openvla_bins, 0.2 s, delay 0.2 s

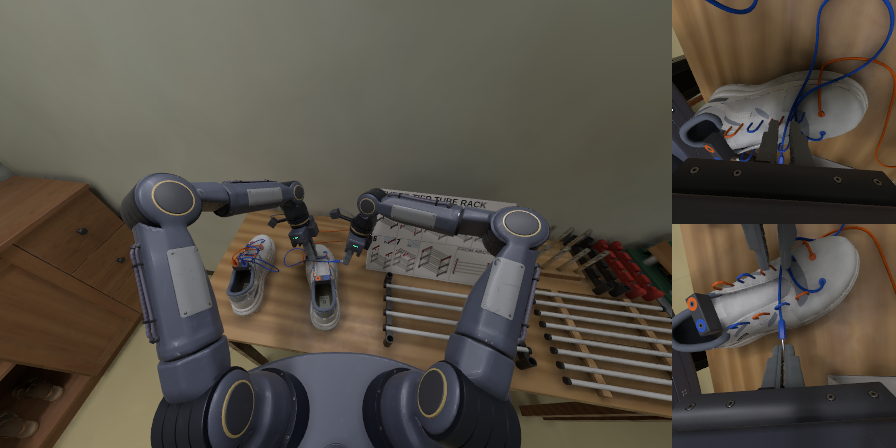R 33 117 727, -30 79 54, 20 -51 84, 2. L -77 103 743, 26 85 45, 20 -50 84, 13. Base. Head 0 49. Camera 1537, 0 -66 -75

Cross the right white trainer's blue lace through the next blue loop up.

143 118 113 146 132 113 0 128 128 128 128 128 128 29 128 128 128 128 128
